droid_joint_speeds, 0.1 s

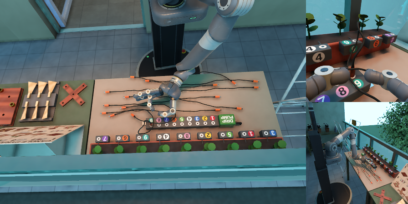R joints -27 66 -22 127 76 -81 131, 597 -172 92, 71 -68 -18, -68 -73 6, 21, tips 0 -23 158, 30 124 157, 0 21 160, -30 124 157. Torso joints 741. Base. Camera 961 -172 1009, -42 0 -91, 13 99 -7

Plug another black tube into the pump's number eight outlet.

[0.11, 0.03, -0.25, 0.28, -0.75, -0.21, 0.06, 0.85, 0.000, 0.000, 0.000, 0.000, 0.000, 0.000, 0.000, 0.000, 0.000, 0.000, 0.000, 0.000, 0.000, 0.000, 0.000, 0.00]
